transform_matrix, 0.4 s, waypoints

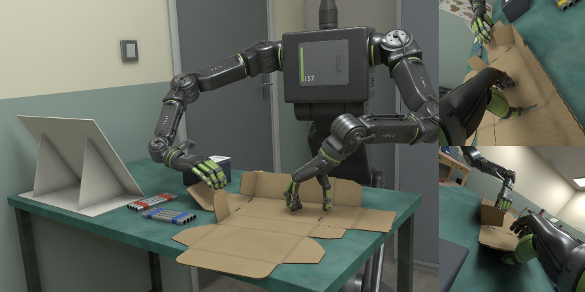R 493 -216 41, 3 57 -82, 28 78 55, 61, tips 14 9 125, 21 84 125, 4 84 125, -12 85 122, -28 87 109. L 494 62 18, 0 3 -100, -6 100 3, 57, tips 15 -9 125, 21 -77 125, 4 -85 125, -12 -85 121, -27 -84 111. Base. Camera 1549 375 399, -86 -46 -19, -46 88 -6
right matrix: -0.959 0.282 0.031 0.493 0.249 0.785 0.568 -0.216 0.135 0.552 -0.823 0.041; gripper: 0.061; thumb: 0.014 0.009 0.125; index: 0.021 0.084 0.125; middle: 0.004 0.084 0.125; ring: -0.012 0.085 0.122; little: -0.028 0.087 0.109
left matrix: -0.998 -0.062 0.001 0.494 -0.062 0.998 0.031 0.062 -0.003 0.031 -1.000 0.018; gripper: 0.057; thumb: 0.015 -0.009 0.125; index: 0.021 -0.077 0.125; middle: 0.004 -0.085 0.125; ring: -0.012 -0.085 0.121; little: -0.027 -0.084 0.111
base: 0.000 0.000 0.000

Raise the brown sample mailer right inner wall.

right matrix: -0.959 0.281 0.031 0.495 0.260 0.835 0.484 -0.177 0.110 0.472 -0.875 0.078; gripper: 0.049; thumb: 0.015 0.009 0.125; index: 0.021 0.085 0.125
left matrix: -0.998 -0.060 -0.016 0.491 -0.061 0.995 0.081 0.067 0.011 0.081 -0.997 -0.001; gripper: 0.066; index: 0.021 -0.083 0.126; middle: 0.003 -0.097 0.128; little: -0.027 -0.087 0.109
